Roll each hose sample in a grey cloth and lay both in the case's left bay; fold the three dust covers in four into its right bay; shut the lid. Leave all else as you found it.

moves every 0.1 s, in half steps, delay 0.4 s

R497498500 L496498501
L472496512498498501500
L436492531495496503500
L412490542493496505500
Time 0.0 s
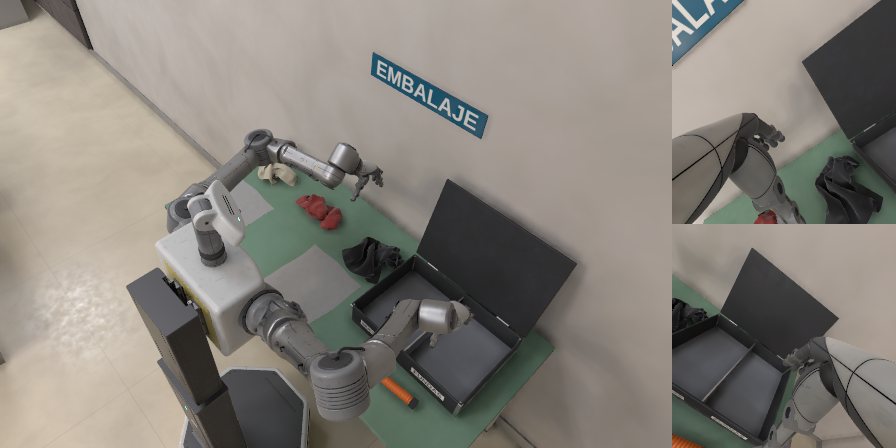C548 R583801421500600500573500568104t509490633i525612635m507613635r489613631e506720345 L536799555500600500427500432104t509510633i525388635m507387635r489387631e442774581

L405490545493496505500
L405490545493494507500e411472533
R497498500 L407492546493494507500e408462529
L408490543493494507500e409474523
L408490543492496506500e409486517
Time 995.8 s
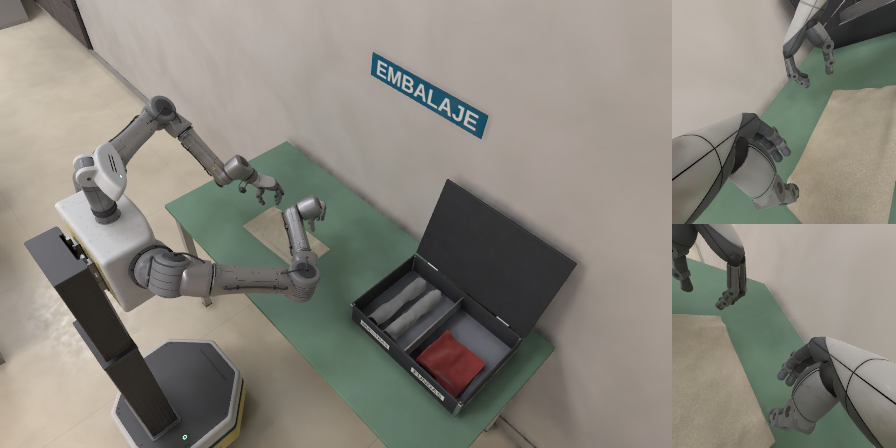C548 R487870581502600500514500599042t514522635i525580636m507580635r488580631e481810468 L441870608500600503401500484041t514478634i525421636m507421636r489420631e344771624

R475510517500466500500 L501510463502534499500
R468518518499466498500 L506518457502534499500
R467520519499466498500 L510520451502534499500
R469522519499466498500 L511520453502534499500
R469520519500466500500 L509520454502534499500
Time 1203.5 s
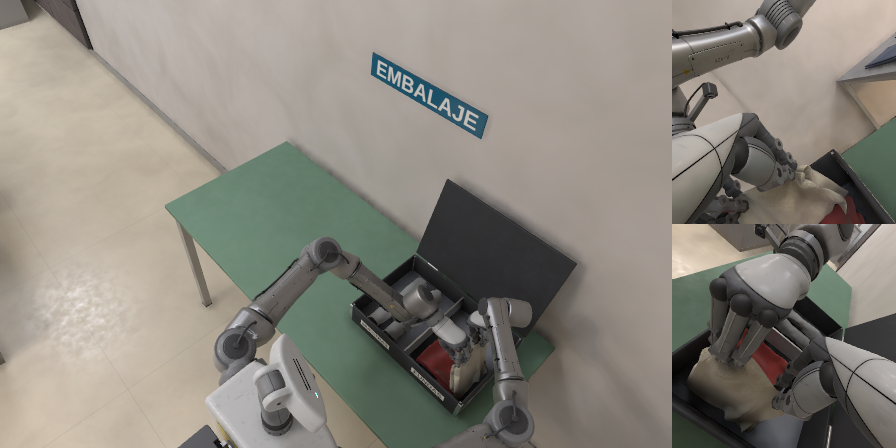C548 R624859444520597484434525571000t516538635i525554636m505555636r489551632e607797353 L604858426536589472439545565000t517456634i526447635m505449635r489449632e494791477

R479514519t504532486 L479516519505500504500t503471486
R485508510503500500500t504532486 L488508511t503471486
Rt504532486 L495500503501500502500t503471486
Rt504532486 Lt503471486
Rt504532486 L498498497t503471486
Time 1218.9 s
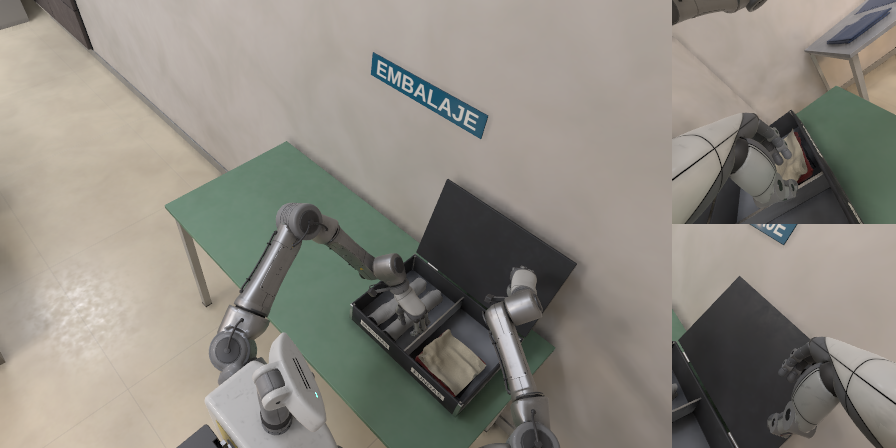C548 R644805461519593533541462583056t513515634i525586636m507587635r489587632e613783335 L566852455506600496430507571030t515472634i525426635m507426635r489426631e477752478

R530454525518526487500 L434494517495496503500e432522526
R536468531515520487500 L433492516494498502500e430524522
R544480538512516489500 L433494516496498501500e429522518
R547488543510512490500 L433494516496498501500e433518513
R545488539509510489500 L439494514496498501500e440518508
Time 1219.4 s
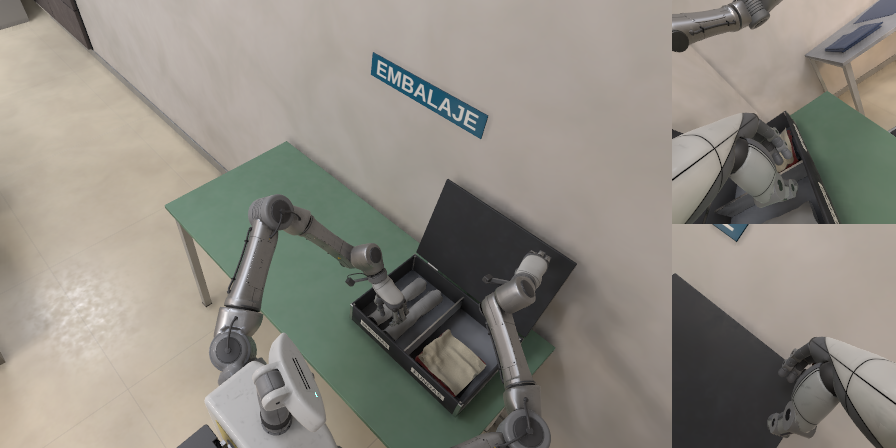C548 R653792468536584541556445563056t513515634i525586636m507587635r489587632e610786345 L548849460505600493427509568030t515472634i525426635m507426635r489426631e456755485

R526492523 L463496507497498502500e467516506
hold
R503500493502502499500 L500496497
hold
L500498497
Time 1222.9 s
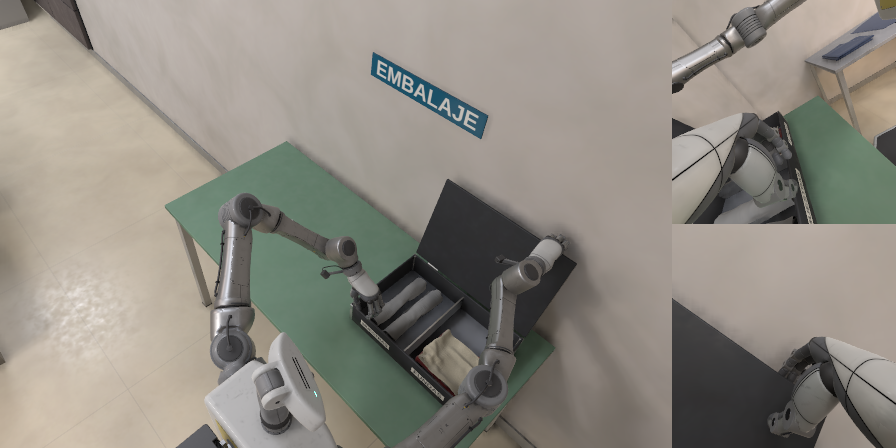C548 R673797486548577543557436551054t513516634i525585636m506586635r489587632e596792372 L532848464504599489426511566030t515472634i525426635m507426635r489426631e438759488

R499508496
hold
hold
hold
hold
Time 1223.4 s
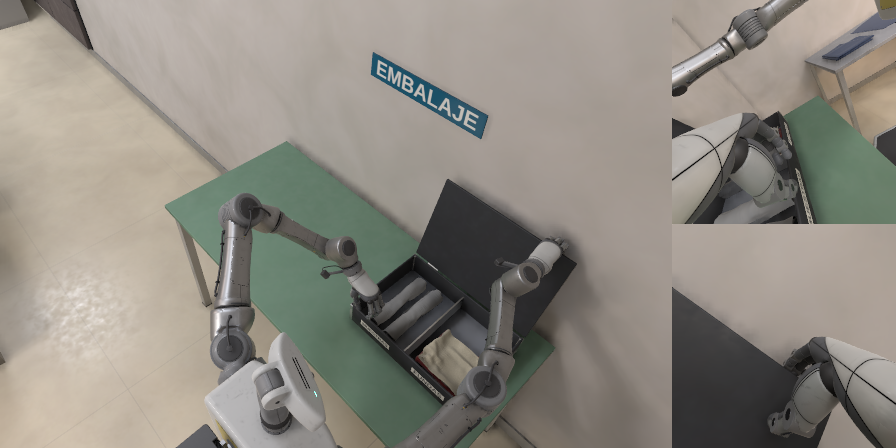C548 R673800486547577543557436552054t513516634i525585636m506586635r489587632e596793372 L532848464504599489426511566030t515472634i525426635m507426635r489426631e438759488

hold
R497498490
hold
hold
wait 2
Rt501504500i500496500m500496500r500496500
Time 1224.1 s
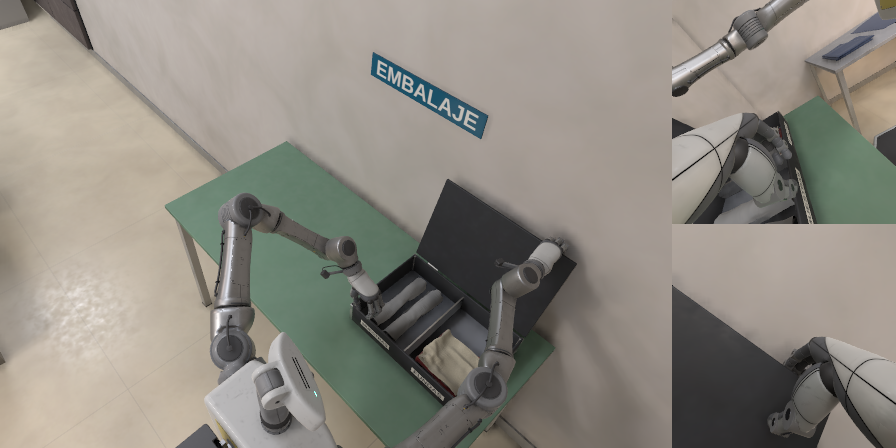C548 R673800485548577543557436552054t513516634i525585636m506586635r489587632e597794371 L532848464504599489426511566030t515472634i525426635m507426635r489426631e438759488

R498496497t501505500i500495500m500495500r500495500
Ri500494500m500495500r500495500
R497496495500502500500t500501500i500499500m500500499r500495500
Rt500504499i499498499m500500499r500495500
R497498495t500508498i499496499m500499499
Rt500510498i499495499m500498500
Rt500509498i500494499m500496500
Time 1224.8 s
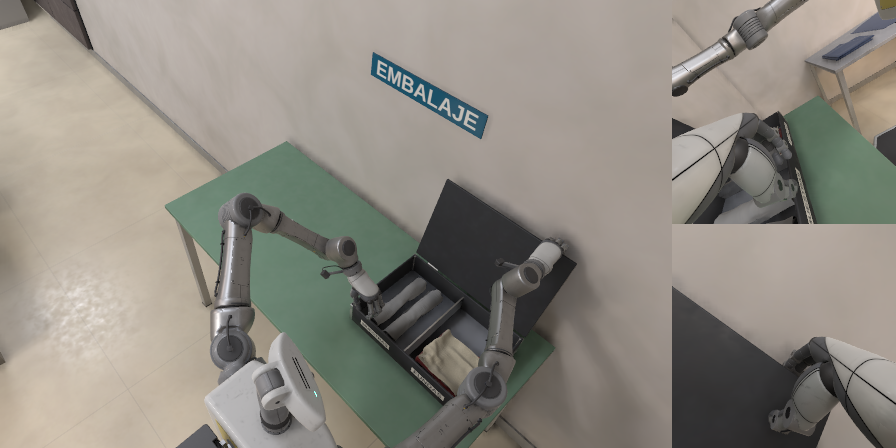C548 R673800486548577543557436552045t514520634i525581636m506581635r489582632e596793372 L532848464504599489426511566030t515472634i525426635m507426635r489426631e438759488

R498498494t500506499i500494499m500496500r500497500
Rt499493502i501500501m500500501r500502500
Rt498491502i500501501
Rt498490502i500502501
R493498490502500499500t499496500
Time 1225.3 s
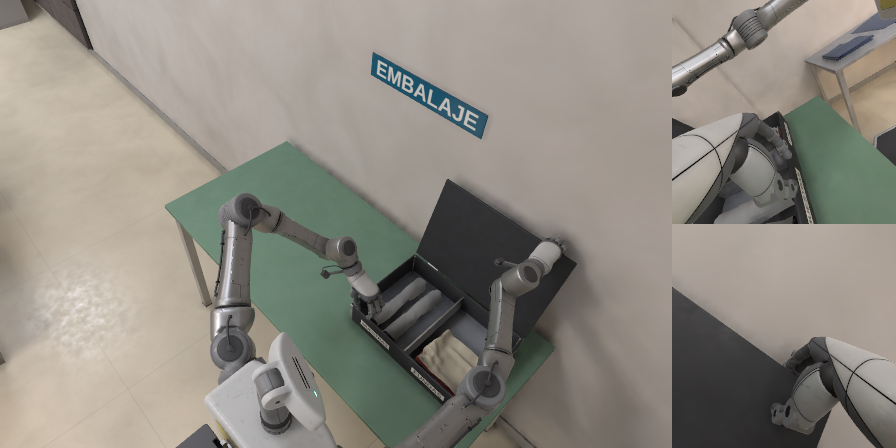C548 R673800486548577543557436551033t515529632i525578635m506579635r489577632e596793372 L532848464504599489426511566030t515472634i525426635m507426635r489426631e438759488

R491496487t500501500
R490496485502498499500i500498500
R490496485
R491496487502500499500
R489496488503500498500i500497500e507498490
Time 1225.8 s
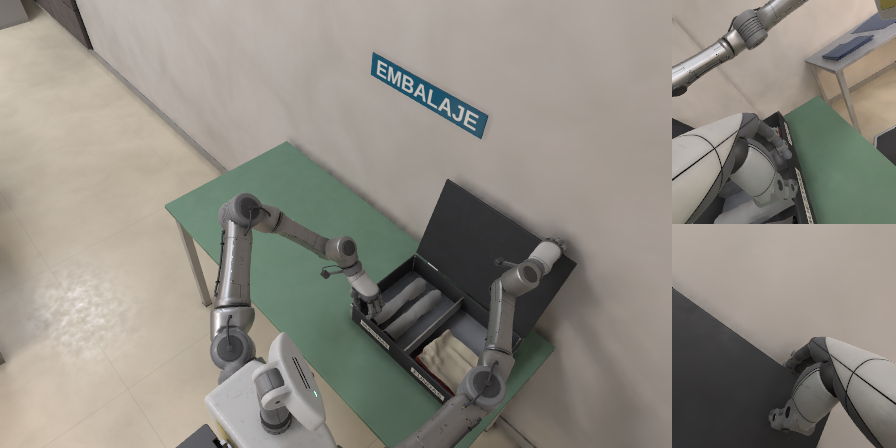C548 R673800485548576543557435551044t514520634i525581636m506579635r489580632e597794370 L532848464504599489426511566030t515472634i525426635m507426635r489426631e438759488

R491496487i500496499e506500488
R491496487
R489496488502500499500
R489496488
R492496489i499498500
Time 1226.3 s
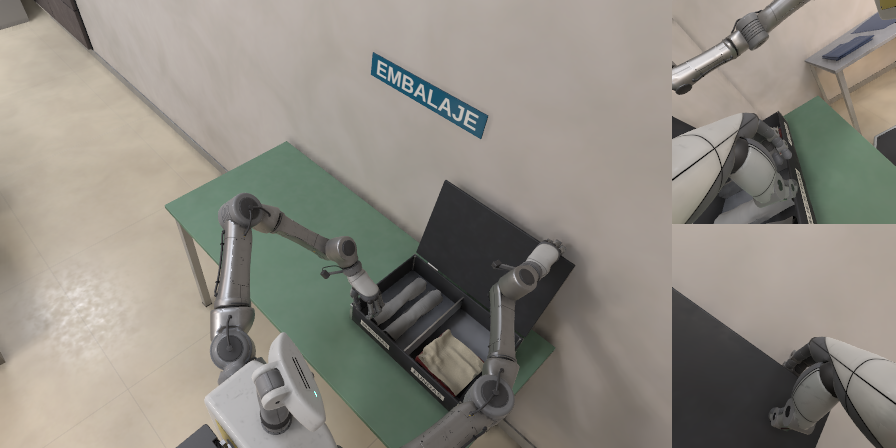C548 R671799483549575544555434550042t514522634i525581636m506579635r489580632e601794365 L532848464504599489426511566030t515472634i525426635m507426635r489426631e438759488

R494496492
hold
hold
hold
hold
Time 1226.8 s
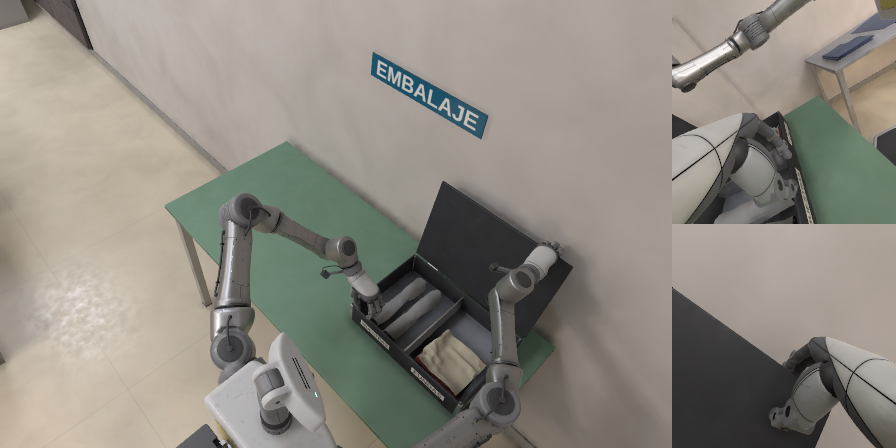C548 R669798481550574545555433550041t514522634i525579635m506579635r489580632e603795362 L532848464504599489426511566030t515472634i525426635m507426635r489426631e438759488

hold
R499498496
hold
Ri500499500
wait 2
R489498488503500498500
R477496477505500497500
R469494466505500494500
R463492462505500494500
R461494462505500494500
R458498461505500494500e516516460
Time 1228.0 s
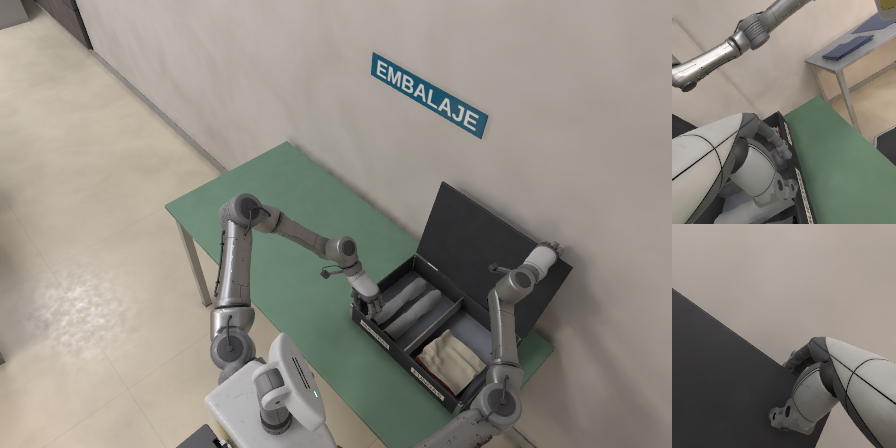C548 R667798480551573546554432549041t514522634i525579636m506579635r489580632e605796359 L532848464504599489426511566030t515472634i525426635m507426635r489426631e438759488

R457500460505500494500i501499500
R456502458505500494500
R457504460505500494500
R457504460507500493500
R457508460507500493500i499501500e507520468
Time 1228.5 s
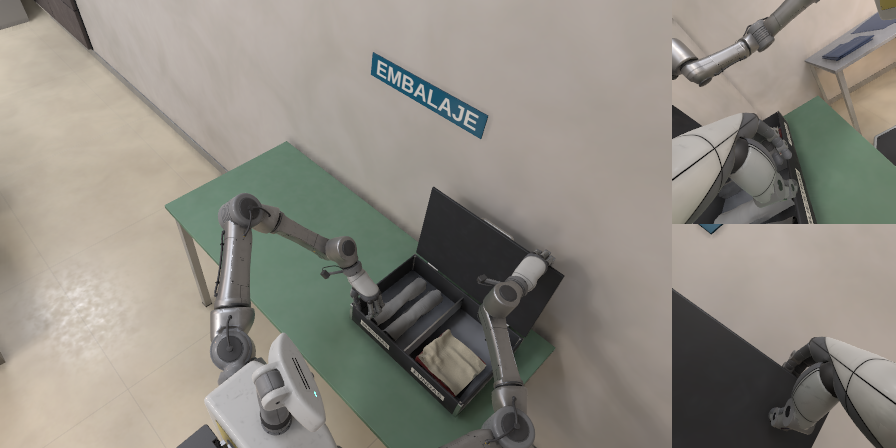C548 R657797470555567549550426545041t514522634i525579635m506579636r489580632e610801346 L532848464504599489426511566030t515472634i525426635m507426635r489426631e438759488

R458512461505500494500
R459512463505498494500
R460514464505500494500
R465514468504500495500
R470512472505500497500e501516480
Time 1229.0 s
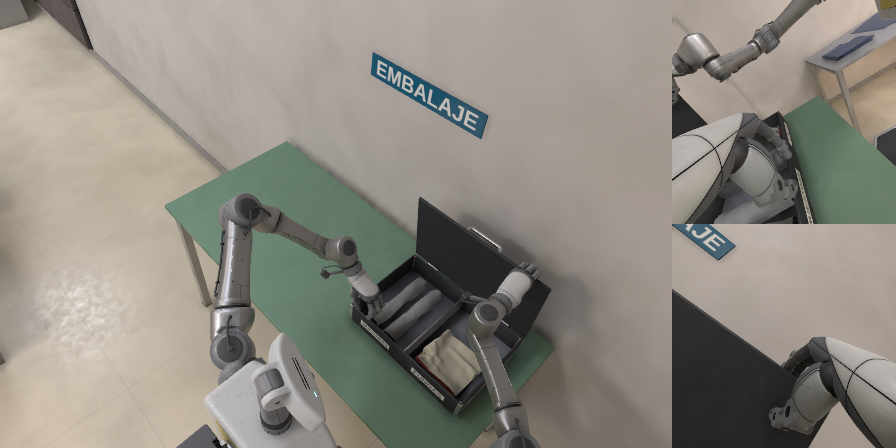C548 R645798460560560553545420540041t514522634i525578635m506579636r489580632e613807335 L532848464504599489426511566030t515472634i525426635m507426635r489426631e438759488

R479508481503500498500
R491504491
Rt500503499
hold
hold
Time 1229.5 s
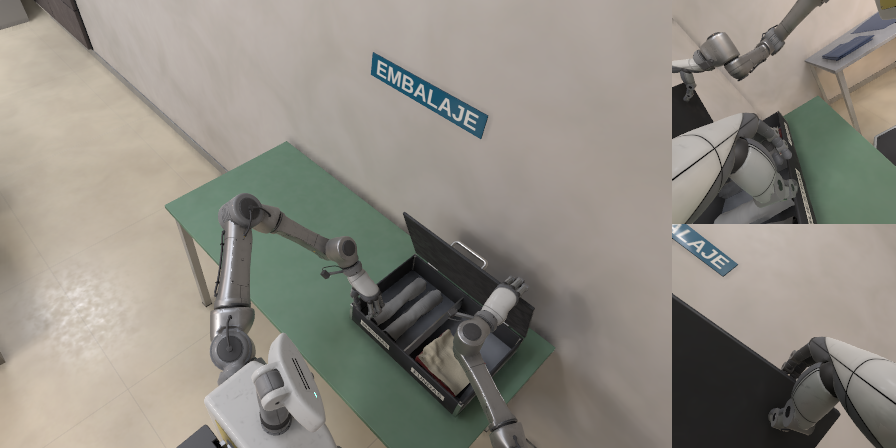C548 R636801451562554556541416536042t514521635i525579636m506579636r489580632e613813328 L532848464504599489426511566030t515472634i525426635m507426635r489426631e438759488

L503496498
Rt501504500 L517486496499496496500
L540470494498488487500
L565450491498480480500e510500500
L585432492495472476500e516494498
L599414494492464471500e516496498
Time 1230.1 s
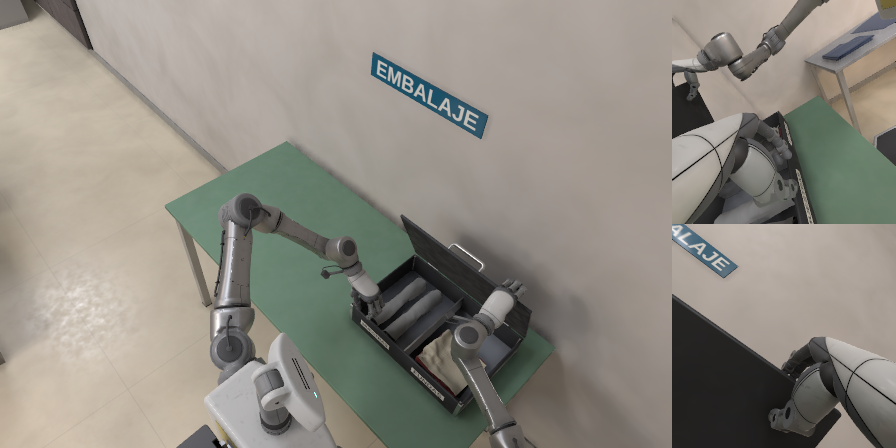C548 R635802451562554556541416536042t514521634i525579636m506579636r489580632e613813328 L533847464505599489426511566030t515472634i525426635m507426635r489426631e438759488

L603402496491458470500e514500500
Rt501504500 L597396502490452473500e517500500
L586394508487446478500e519500499
Rt501504499 L567404511485444486500e519500499
L549418510484442494500e519500499
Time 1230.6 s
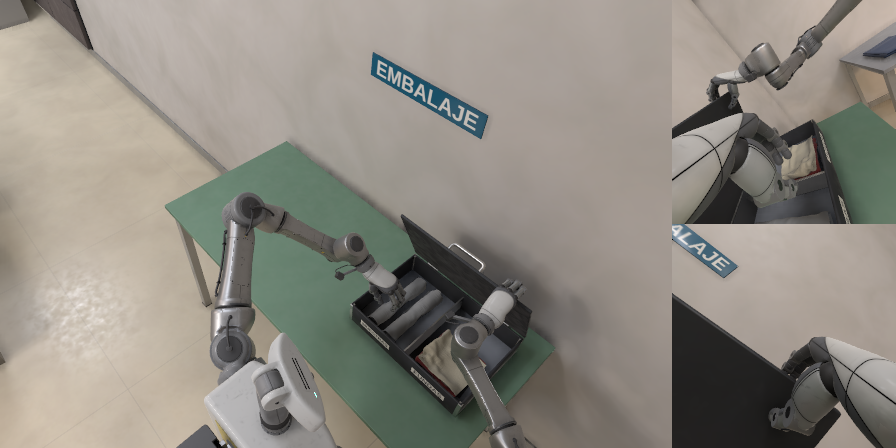C548 R635802451562555556541416536041t514522634i525579636m506579636r489580632e613813328 L555830463528595488416530545030t515472634i525426635m507426635r489426631e441757487

L523440501483446507500e520502501
L498462494485450518500e520498498
L476482483487456526500e519494496
L458496471488464535500e519496496
L443504462492472540500e522496497
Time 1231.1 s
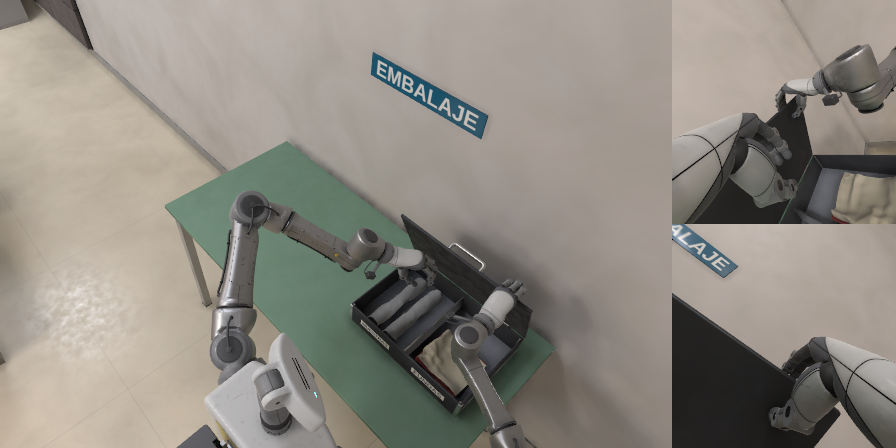C548 R636802451562554556541416536040t514523634i525579636m506579636r489580632e613813328 L575805466543590494410542494030t515472634i525426635m507426635r489426631e446754486

Rt500502500 L433510457494480541500e519494496
L430510456496486540500e517492496
L433508461499492537500e517494496
L441506468500496532500e515494494
L454504476500498524500e512496496
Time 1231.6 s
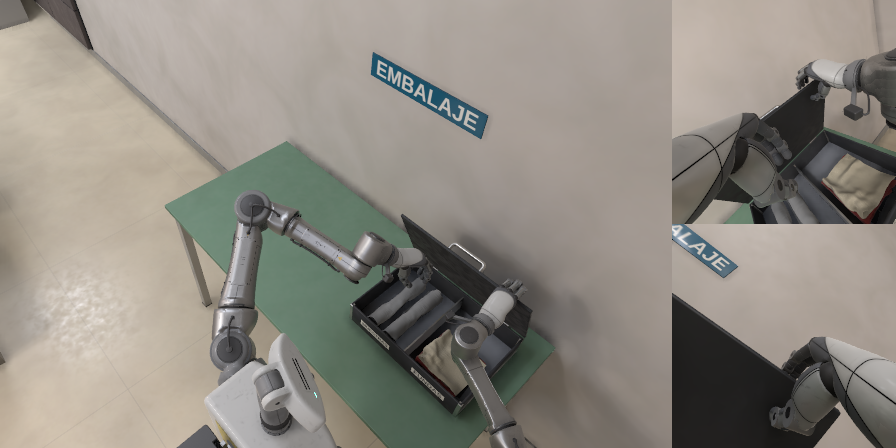C548 R636802451562554556541416536040t514523634i525579636m506579636r489580632e613813328 L565803460517598494410513459030t515472634i525426635m507426635r489426631e449753485

Rt500502500 L472500485502498516500e513498498
L487498492
L495498496500500503500
hold
hold
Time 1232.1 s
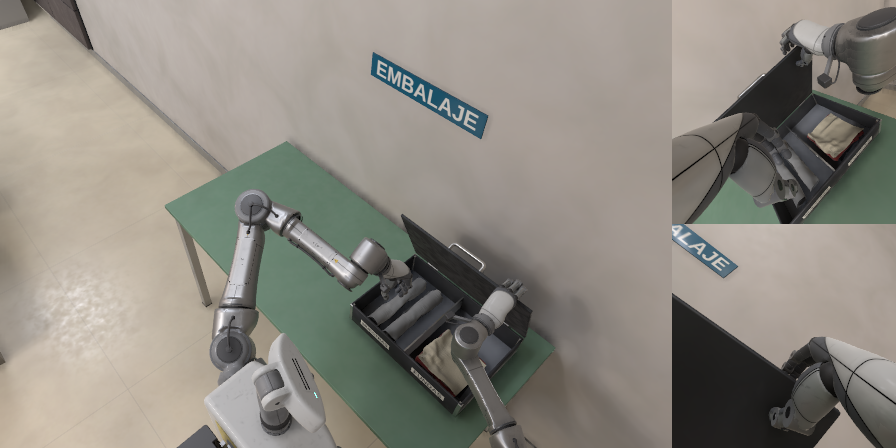C548 R636802451562554556541416536041t514523634i525579636m506579636r489580632e613813328 L549805452490599493412488454030t515472634i525426635m507426635r489426631e451751484

R487502489502500496500 L505496497501498502500
R473508480504500495500 L513494494500496503500
R469516473504500495500 L516492491500494503500
R466520470505500494500t500502500 L516492491
R464524467507500493500e497526478 L514492492500494500500
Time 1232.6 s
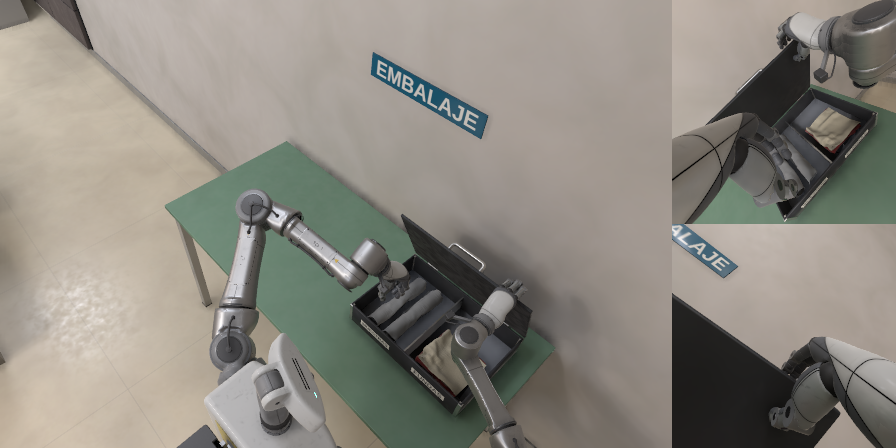C548 R635802451562554556540416536040t514523634i525579636m506579636r489580632e613813328 L548805451488599493413486453030t515472634i525426635m507426635r489426631e452751484

R461528466507500493500 L513492494498494501500
R461530466505500494500 L514492492498494501500
R462530468505500494500 L514492492
R465532468507500493500e492530481 L514492492501496502500
R465534468507500493500e490530483 L515492494500494503500
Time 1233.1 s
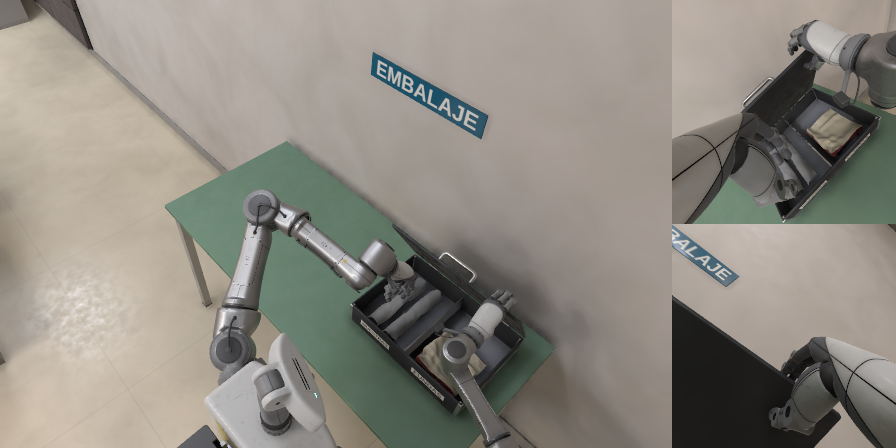C548 R626807443565547559535412532041t514522634i525579636m506579636r489580632e612821322 L553803449486599492415484449030t515472634i525426635m507426635r489426631e458749482

R466538470507500493500e489532481 L527496500498492501500
R468538471507500493500t501504500 L542498507498492501500
R470536475505500494500 L547498511500492503500
R475532478504500495500t501506499 L547498511500490503500
R479528481504500495500 L546498509498490501500
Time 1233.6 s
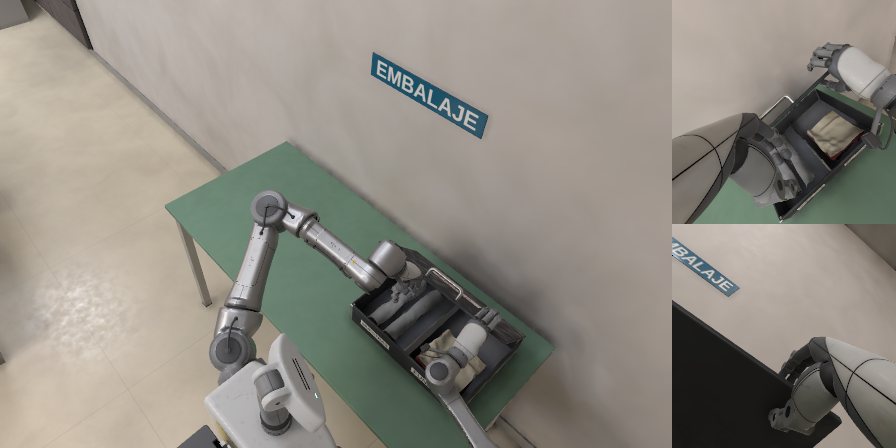C548 R617817435568540562530408526043t514521635i525579636m506579636r489580632e609830316 L558802448485598490419482445030t515472634i525426635m507426635r489426631e465748480

R481524484504500495500t501507499 L544500510498492501500
R485518489502500496500 L542510517500494500500
R487512492502500496500e497504500 L540520526500496500500
R492506496t501507499 L536526531498496501500
L534526530498496501500
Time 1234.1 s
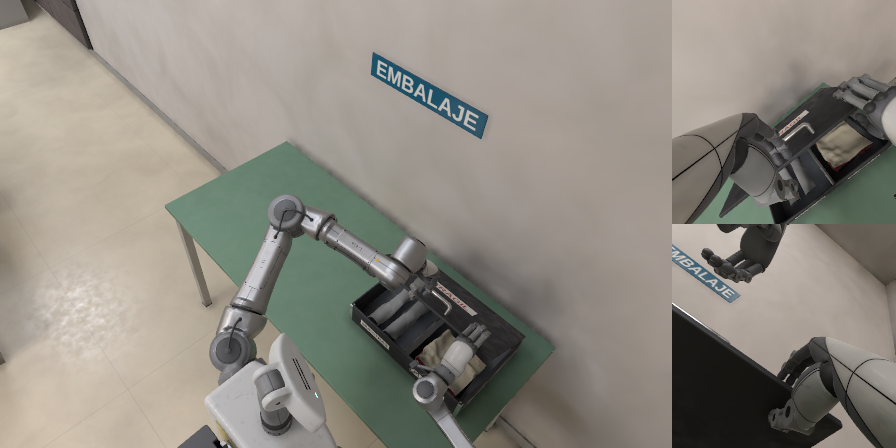C548 R611826429570533563525406522042t514521634i525579636m506579636r489580632e606837312 L571802451483598487424479438030t515472634i525426635m507426635r489426631e477749476

L535524529e534520489
L533522526500498500500
L519514516500498500500
Rt501507499
R494496499
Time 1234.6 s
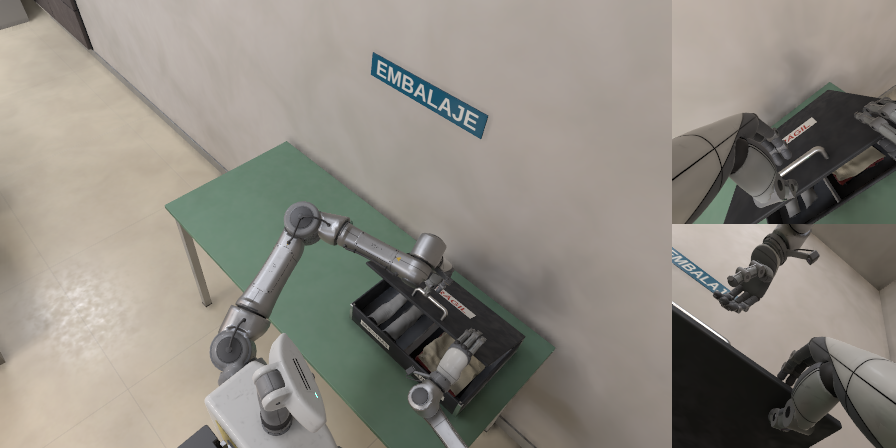C548 R609829427571531564523405521042t514521634i525579636m506579636r489580632e606838311 L583808458481597485427476436030t515472634i525426635m507426635r489426631e486755474

hold
hold
hold
L497516495
L494532492499500498500
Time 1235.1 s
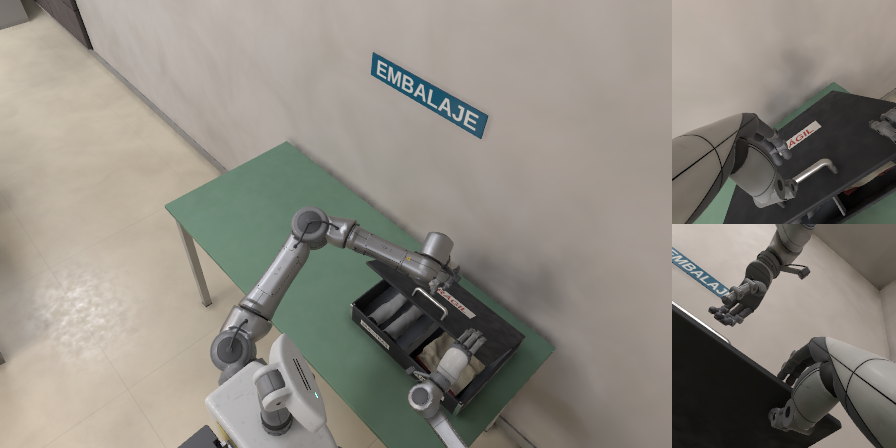C548 R609829427571531564523405521041t514522634i525579636m506579636r489580632e606838311 L586811461481597484428476435030t515472634i525426635m507426635r489426631e488756473

Rt501507498 L494540492
L493538493499498498500
L493530493
Rt501507499 L492520496
L492516496
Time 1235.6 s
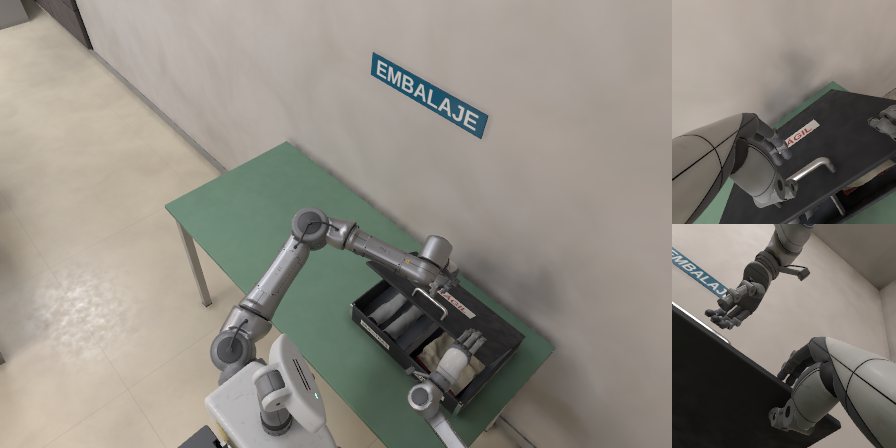C548 R609829427571531564523405521041t514522634i525579636m506579636r489580632e606838311 L586815460482597484428476435030t515472634i525426635m507426635r489426631e488759474

L493516497
L495516496
L495516496
Rt501507500 L495508496
hold
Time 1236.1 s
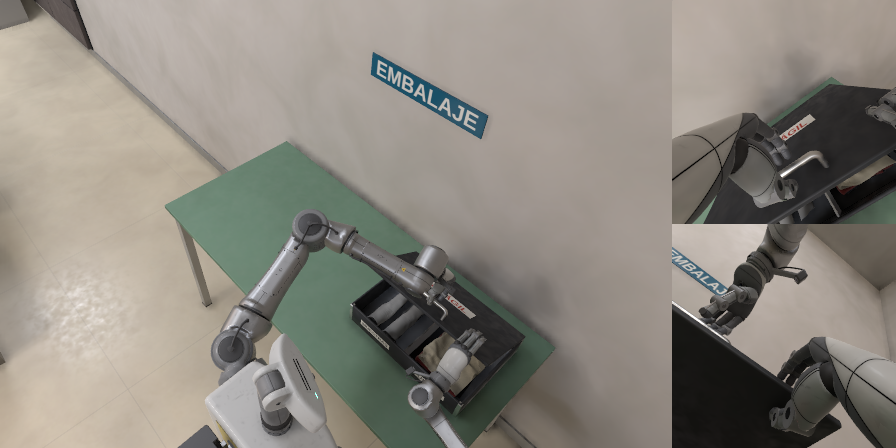C548 R609829427571531564523405521041t514522634i525579636m506579636r489580632e606838311 L585823459482597484428476435030t515472634i525426635m507426635r489426631e488762476

hold
L496498501
Rt501506499
hold
L496498501
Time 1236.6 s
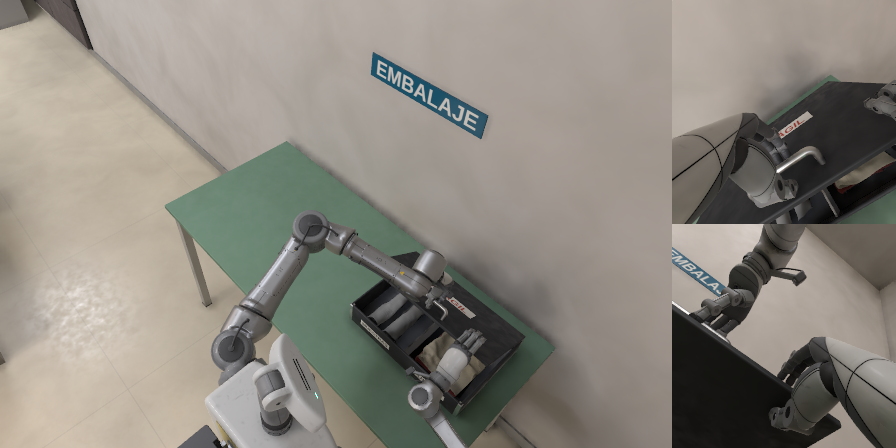C548 R609829427571531564523405521040t514523634i525579636m506579636r489580632e606838311 L585826458482597484428476435030t515472634i525426635m507426635r489426631e488764476

hold
L496498501
hold
Rt501505499
hold
Lt501496500i500503500m500503500r500503500
Lt501495500i500504500m500505500r500505500
Li500504500
Rt501505499 Lt501496500i500504500m500505500r500505500
Lt501497500i500504500m500505500r500505500
Lt501497500i500504500m500505500r500505500
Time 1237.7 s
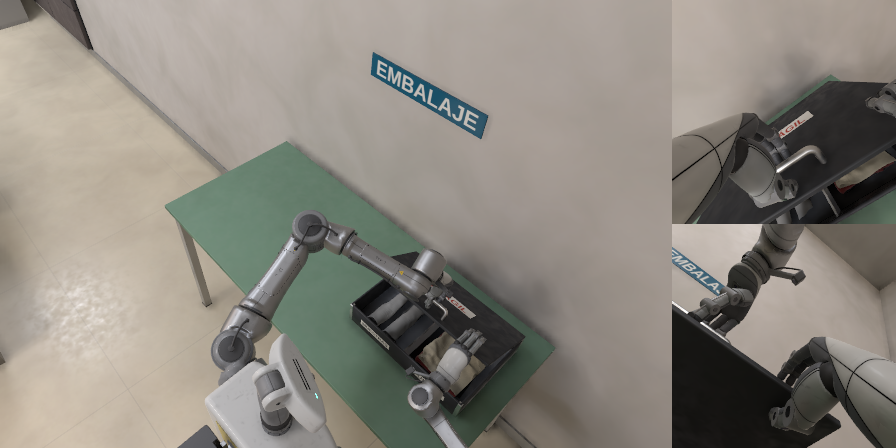C548 R609829427571531564523405521040t514523634i525579636m506579636r489580632e606838311 L585826459482597484428476435027t515471634i525428635m507428635r489427631e488764476

Rt501505499 Lt501497500i500505500m500505500r500505500
Lt501496500i500505500m500505500r500505500
Li500505500m500505500r500505500
Lt501497500i500505500m500505500r499500500
Lt501497500i500505500m500505500r500499500
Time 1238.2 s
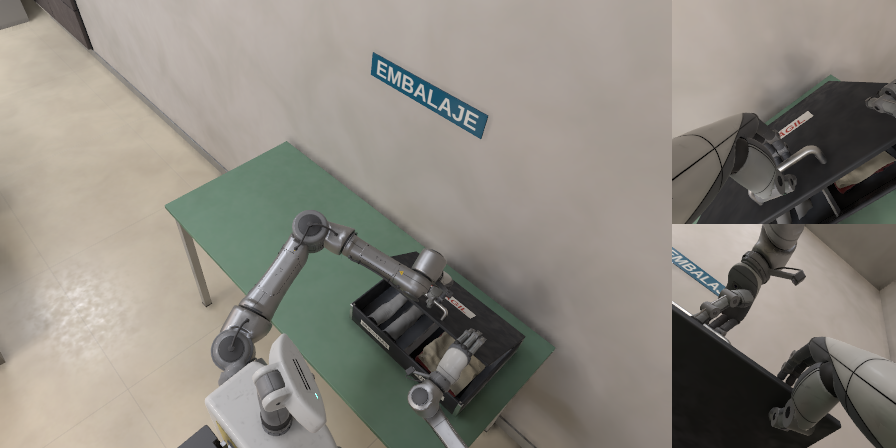C548 R609829427571531564523405521041t514522634i525579636m506579636r489580632e606838311 L585826459482597484428476435014t516465634i525434635m507436635r489435631e488764476

Lt501497501i500505500m500500499
Lt501496500i500500499m500499499
Lt500499500i499503499m500503499r500501499
Rt501506500 Lt501492497i499507497m500506498r500502499
Lt501486494i498512496m499509497r500503499
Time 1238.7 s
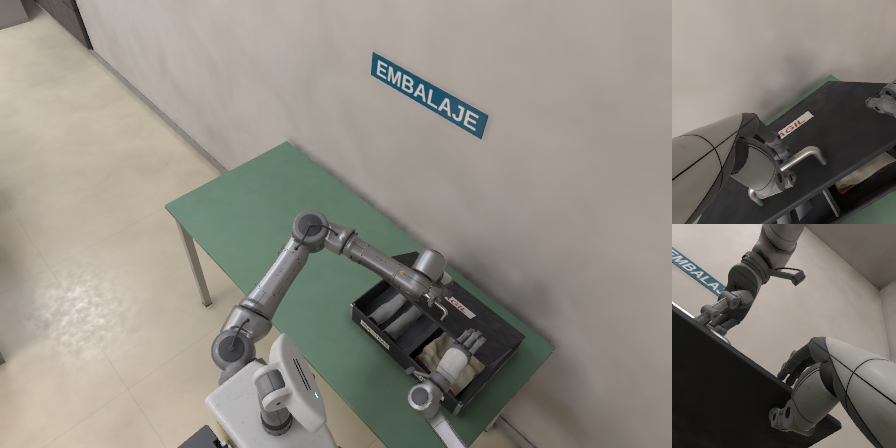C548 R609829427571531564523405521041t514522634i525579636m506579636r489580632e606838311 L585826459482597483428476435003t517460634i525440636m507441636r489437632e488764476

Lt502481491i497514494m499508496
Lt501482493i497513495m499507497r500503499
Lt501484494i497513495r500503499
Lt500485494r500503499
Rt501503499 Lt500485494
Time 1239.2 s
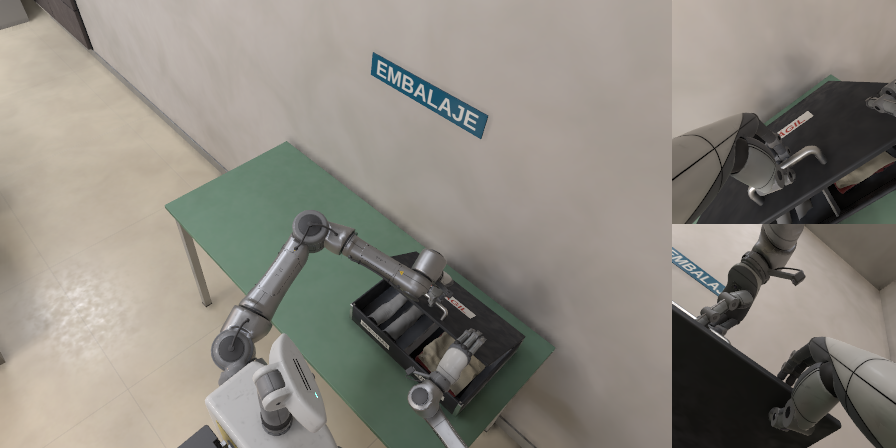C548 R609829427571531564523405521040t514523634i525579636m506579636r489580632e606838311 L585826459482597483428476435000t517457633i525442635m506443635r489438631e488764476

Rt500502499 Lt500485494
Lt500485494
Lt500485494m500504498
Rt500501500 Lt500485494
R496498498t500498500i500503500m500502500r500503500 Lt499485494
R493502497 Lt499485494
R491504494t500497500m500502500 Lt499485494
R491506494 Lt499485494
R491500487501500502500t499496500i500502500m500503500r500502500 Lt499485494
R487486475t499494500i500505500m500505500r500505500 Lt498486494
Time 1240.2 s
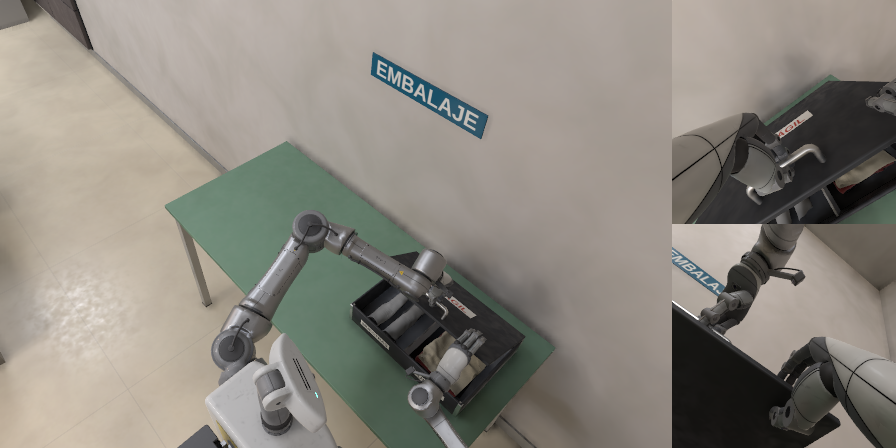C548 R609829427571531564523405521042t514523634i525581636m506581636r489582632e606838311 L585826459482597483428476435000t518455633i524442635m506445635r489439631e488764476

R485476464 Lt498485494
R485476462e505484477 Lt498485494
R485476464 Lt498485494r500503499
R485476464 Lt498486494
R487476458497502502500t500497500i500502500m500502500r500502500 Lt498486494
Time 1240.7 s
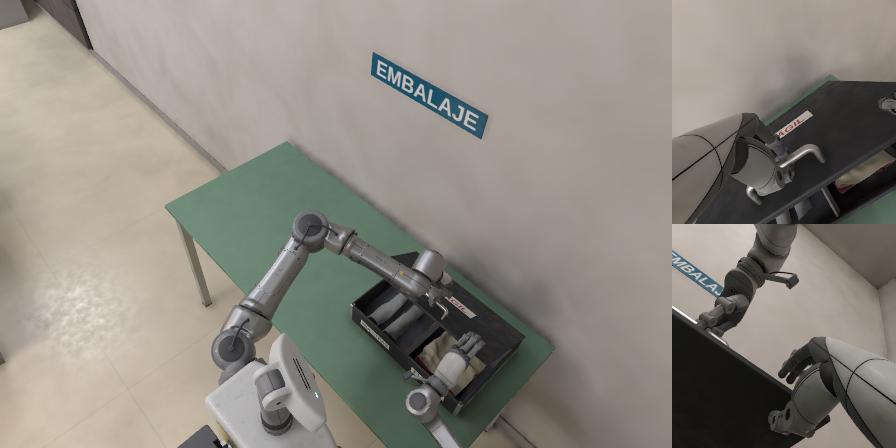C548 R606828422570531564524405520053t513517634i525586636m507586636r489586632e605839307 L585826459482597483428476435000t518455633i524442635m506445635r489439631e488764476

R496474446493506505500 Lt497486494
R501476438493508507500e504474458 Lt497485495
R499478437493508510500e506468457 Lt497485495
R498480452493506507500e505476465 Lt497485495
R498488477 Lt497485494
